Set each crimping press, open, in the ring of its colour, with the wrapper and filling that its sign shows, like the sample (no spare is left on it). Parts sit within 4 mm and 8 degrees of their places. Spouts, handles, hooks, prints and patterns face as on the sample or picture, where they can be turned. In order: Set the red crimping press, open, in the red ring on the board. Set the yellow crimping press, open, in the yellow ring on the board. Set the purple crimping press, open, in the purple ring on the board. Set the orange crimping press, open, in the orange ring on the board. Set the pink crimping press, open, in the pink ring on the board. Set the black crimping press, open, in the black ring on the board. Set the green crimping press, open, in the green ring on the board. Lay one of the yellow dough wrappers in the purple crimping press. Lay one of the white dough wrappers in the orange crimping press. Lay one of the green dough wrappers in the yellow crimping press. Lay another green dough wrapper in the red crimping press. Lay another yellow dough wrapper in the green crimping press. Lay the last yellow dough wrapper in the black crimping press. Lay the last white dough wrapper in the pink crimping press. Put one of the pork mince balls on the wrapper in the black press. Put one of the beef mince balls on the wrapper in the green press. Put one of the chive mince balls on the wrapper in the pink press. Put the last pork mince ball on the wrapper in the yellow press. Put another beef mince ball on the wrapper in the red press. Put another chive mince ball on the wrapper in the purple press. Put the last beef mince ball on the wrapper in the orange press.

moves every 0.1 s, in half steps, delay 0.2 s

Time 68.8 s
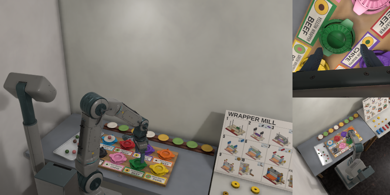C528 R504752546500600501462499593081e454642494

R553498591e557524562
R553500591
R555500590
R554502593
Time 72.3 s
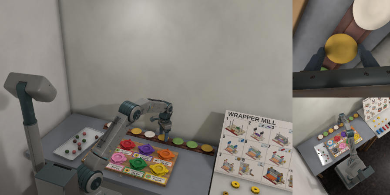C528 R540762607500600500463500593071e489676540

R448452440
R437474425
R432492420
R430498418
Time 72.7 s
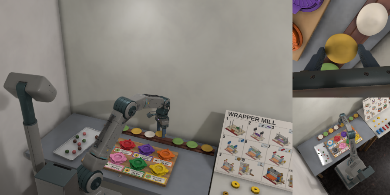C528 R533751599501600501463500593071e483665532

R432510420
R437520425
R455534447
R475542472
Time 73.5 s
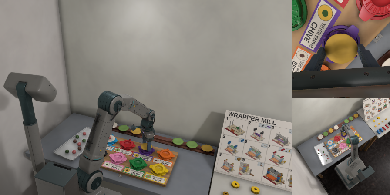C528 R513759574501600500463500593071e469650515

hold
hold
R500500500500500500511
hold
hold
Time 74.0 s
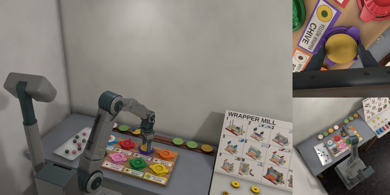C528 R512760574501600500463500593071e469651516

hold
R500492500
R500476500
R503462516
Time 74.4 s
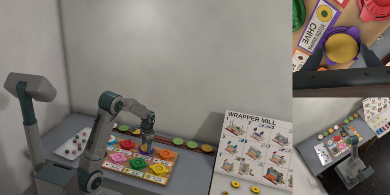C528 R512760574500600500463500593082e469651516

R505454544
R510462571e514516526
R510478588e525528544
R514492597
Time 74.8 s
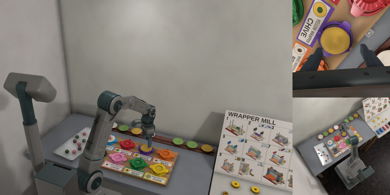C528 R513752580501600500463500593082e468651516

R512498601
R510506598
R511512591
R510520573
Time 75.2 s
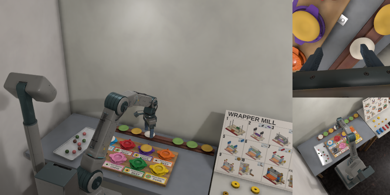C528 R516750601500600500463500593082e474658528

R505526546
R501522520
R501510506
hold
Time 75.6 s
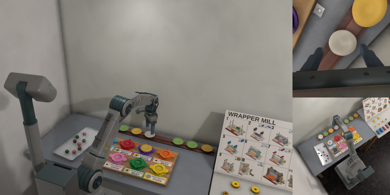C528 R517755614500600500463500593082e478668540

hold
hold
hold
R500510500
R500522500
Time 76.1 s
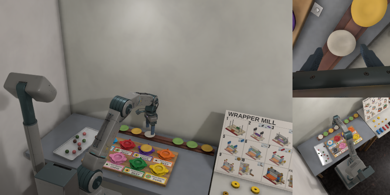C528 R517755615500600500463500593082e478669540

R500530502
R500532500
R500526500
R500518500
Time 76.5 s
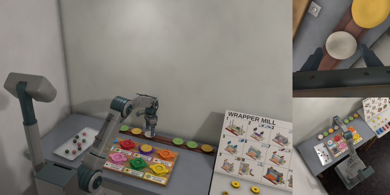C528 R517760615500600500463500593082e478670541

R500510500
hold
hold
R500498500500500500488
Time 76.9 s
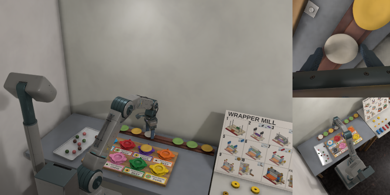C528 R517764615500600500463500593082e479671542

hold
hold
hold
hold
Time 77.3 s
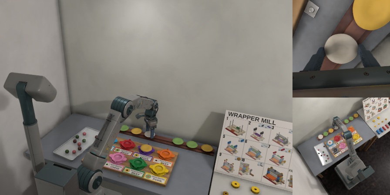C528 R517763615500600500463500593072e479671542

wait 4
R500482500
R503462495
R512444474
R524440447
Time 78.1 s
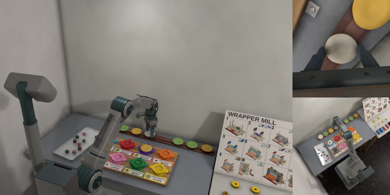C528 R517761615500600500463500593070e479671542

R538454425
R544476410
R547492403
R549498401
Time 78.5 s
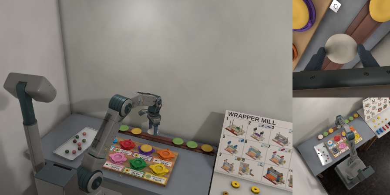C528 R523751603501600501463500593070e478664534

R549500401
R549502401
R547508403
R544518410
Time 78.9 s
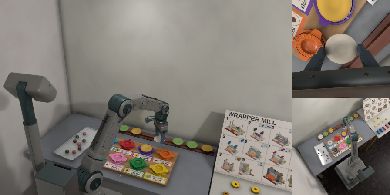C528 R534750581501600501463500593070e479657522

R532534434
R518544463
R508540485
R501526496
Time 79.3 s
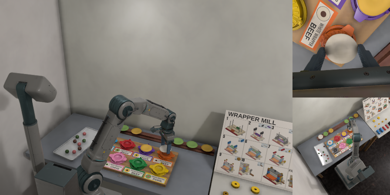C528 R542755565501600501463500593070e482655515

R500512500
hold
hold
hold
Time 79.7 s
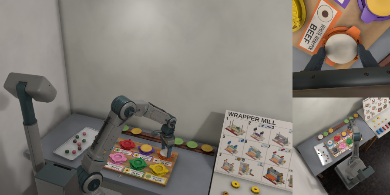C528 R543760564501600500463500593070e484657516

R498500500500500500511
hold
hold
hold
R500496500
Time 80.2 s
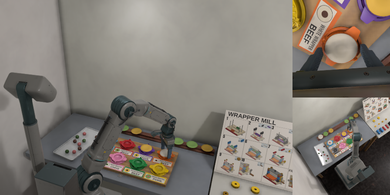C528 R543760564501600500463500593081e484657516

R500484500
R503470504
R516458524
R532454549
R544468572
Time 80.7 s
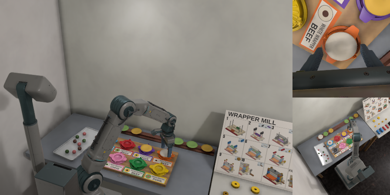C528 R543757564501600500463500593081e483656515

R550486581
R553498587
R553502587
R552510581
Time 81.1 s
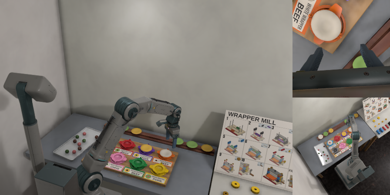C528 R551750578500600500463500593081e489662523

R546518572
R533524551
R517524530
R508514511
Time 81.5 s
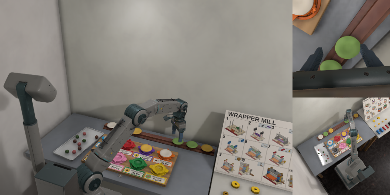C528 R562752595500600500463500593081e499679535

hold
hold
hold
R500510500
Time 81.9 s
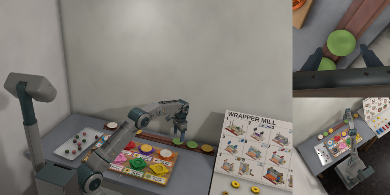C528 R564755599500600500463500593081e501685538

R500522500
R500530500
R500530500
R500526500
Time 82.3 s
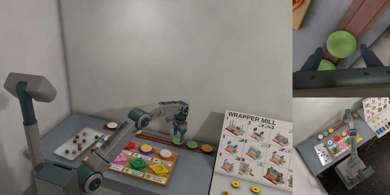C528 R564758599501600500463500593081e501685538

R500518500
R500510500
hold
R500500500
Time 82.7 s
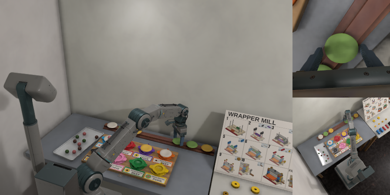C528 R564763599501600500463500593081e502686539

R500498500500500500488
hold
hold
R500500500
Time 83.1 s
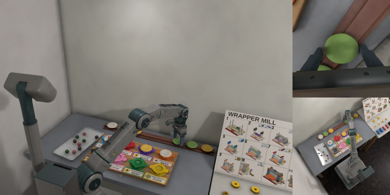C528 R564764599501600500463500593081e502686539

hold
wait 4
R500484500
R497464496
R488444478e490460473
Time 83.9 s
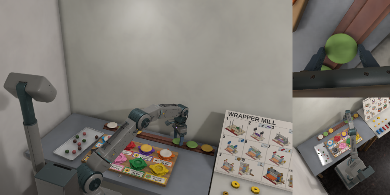C528 R564763599501600500463500593070e502686539

R478438455
R466452430
R458474416
R454490406
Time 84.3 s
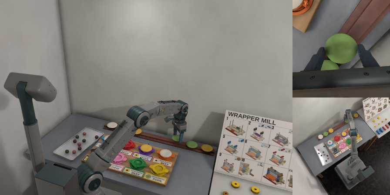C528 R562753594501600500463500593070e499678534

R454496404
R454498404
R454500406
R454500404
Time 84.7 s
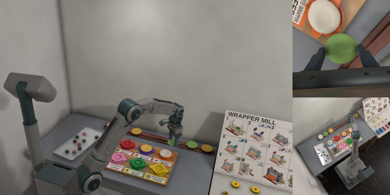C528 R553750575501600501463500593070e489662520

R454500404
R454500404
R454502406
R457510408
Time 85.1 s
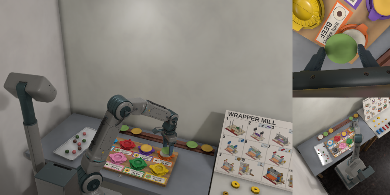C528 R543750554501600501463500593070e479652508

R460520415
R472534442
R485542470
R494538489
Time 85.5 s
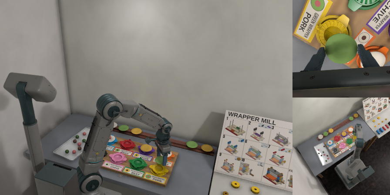C528 R534752535501600501463500593070e469646498

R497524496
R500512500
hold
R500500500
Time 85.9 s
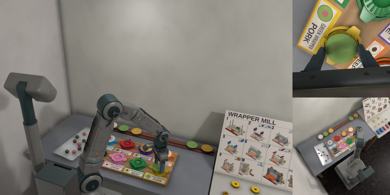C528 R532760531501600500463500593070e470646498

hold
hold
hold
R500500500500500500511
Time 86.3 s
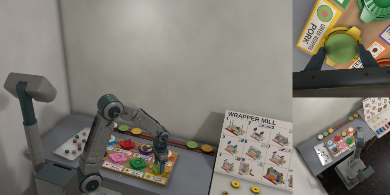C528 R532760531501600500463500593070e471646498

hold
hold
hold
R500496500
R500482502
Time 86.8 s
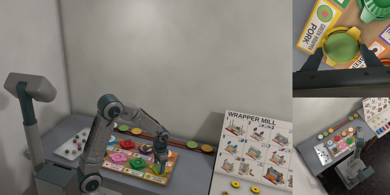C528 R532760531501600500463500593081e471646498

R497466507
R483456531
R465456558
R452470581
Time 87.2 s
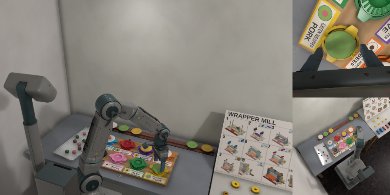C528 R531755532501600500463500593081e469646497

R445486588
R444496592
R444500594
R444500594
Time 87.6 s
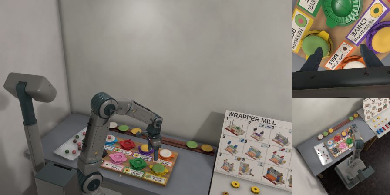C528 R521750549501600500463500593081e464645499

R444500594
R442500592
R444500592
R444500594
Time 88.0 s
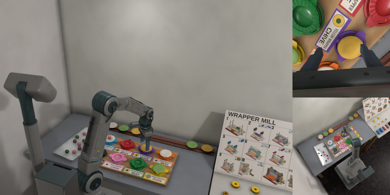C528 R508750569501600500463500593081e464646506

R444500594
R444500592
R444500592e506524552
R444500594
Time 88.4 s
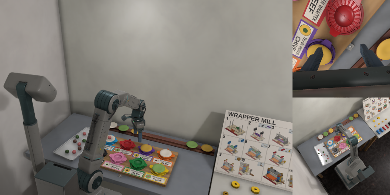C528 R496750589500600500463500593081e464650516

R444502594
R442502594
R444502592
R448508590
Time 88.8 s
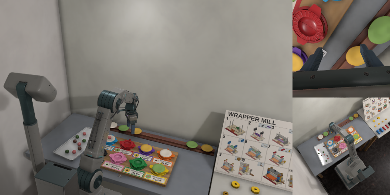C528 R484750609500600500463500593081e465656529

R452516581
R465524558
R481526531
R494518511
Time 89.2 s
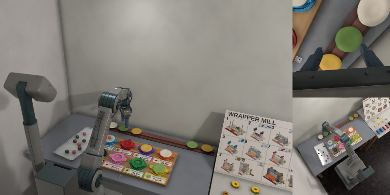C528 R472752627500600500463500593081e462665543

hold
hold
hold
R500500500
R500502500
